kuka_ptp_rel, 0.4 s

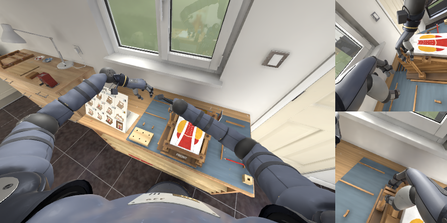R joints 44 13 -64 92 11 -78 87, 575 33 996, 10 32 -94, 96 -28 1, 12, tips 15 34 124, 23 62 125, 6 62 125, -10 43 55, -22 42 51. L joints 55 48 -54 83 106 -59 -54, 589 186 1087, 9 -25 -96, -32 91 -26, 40, tips 15 -19 125, 24 -74 126, 6 -75 125, -10 -40 66, -21 -39 59. Torso joints 853. Base. Head 6 52. Camera 125 8 1558, 61 6 -79, 11 -99 0

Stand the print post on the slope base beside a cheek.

R: PTP_REL {A1 -1.28, A2 -0.06, A3 -0.49, A4 -1.54, A5 -1.25, A6 2.16, A7 0.38}
R: GRIP(0.0)
L: PTP_REL {A1 0.02, A2 -0.02, A3 -0.03, A4 0.04, A5 -0.05, A6 0.02, A7 0.07}
L: GRIP(40.0)
